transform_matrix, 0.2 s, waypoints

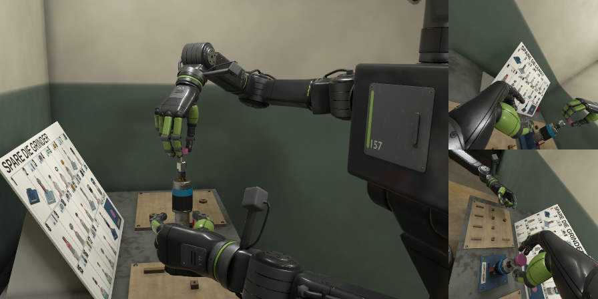R 435 -267 226, -2 -1 -100, 71 71 -2, 39, tips 15 20 124, 24 74 126, 7 73 125, -10 40 66, -21 39 60. L 498 -26 162, -18 -98 0, -98 18 0, 25, tips 15 -19 124, 15 -74 125, 7 -43 74, -10 -40 66, -21 -39 59. Base. Camera 651 616 415, -33 -92 -20, -94 33 2
right matrix: -0.709 0.705 -0.016 0.435 0.705 0.709 -0.006 -0.267 0.007 -0.015 -1.000 0.226; gripper: 0.039; thumb: 0.015 0.020 0.124; index: 0.024 0.074 0.126; middle: 0.007 0.073 0.125; ring: -0.010 0.040 0.066; little: -0.021 0.039 0.060
left matrix: 0.001 -0.983 -0.184 0.498 0.002 0.184 -0.983 -0.026 1.000 0.001 0.002 0.162; gripper: 0.025; thumb: 0.015 -0.019 0.124; index: 0.015 -0.074 0.125; middle: 0.007 -0.043 0.074; ring: -0.010 -0.040 0.066; little: -0.021 -0.039 0.059
base: 0.000 0.000 0.000

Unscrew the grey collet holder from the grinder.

right matrix: 0.016 1.000 -0.014 0.436 1.000 -0.016 0.000 -0.266 0.000 -0.014 -1.000 0.229; index: 0.024 0.073 0.126; middle: 0.006 0.074 0.125; little: -0.021 0.039 0.058
left matrix: 0.002 -0.983 -0.184 0.498 0.002 0.184 -0.983 -0.025 1.000 0.002 0.003 0.162; gripper: 0.024; index: 0.015 -0.075 0.126
